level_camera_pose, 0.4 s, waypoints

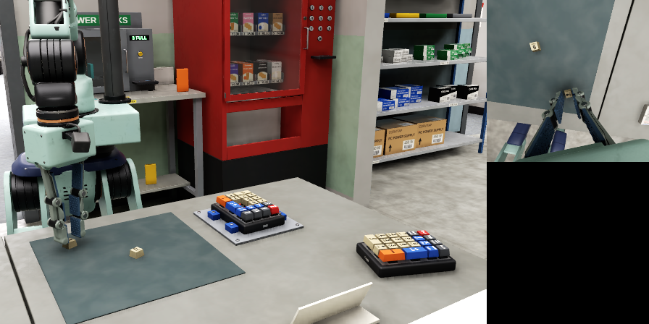R -296 349 783, 0 100 0, -55 0 -83, 22. Camera 385, 0 28 96, 100 0 0
R426587446500600500445500417022

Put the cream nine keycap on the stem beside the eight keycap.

R426589446500600500444500417022
